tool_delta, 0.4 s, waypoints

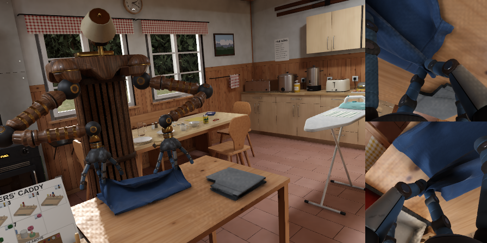R -490 548 1351, 5 100 -8, 68 -10 -72, 0, tips 0 -11 182, 116 0 177, -1 8 183, -116 0 177. L -106 577 1522, 10 98 -15, -37 18 91, 0, tips 0 9 180, 123 0 175, -1 -9 182, -116 0 177. Base. Camera 1481, -2 20 98, 100 10 0

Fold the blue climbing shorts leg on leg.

R503467527500500494500t500539471i500500500m501445455r500500500 L505523515505501510500t500466474i507500495m501550455r500500500 B500500500
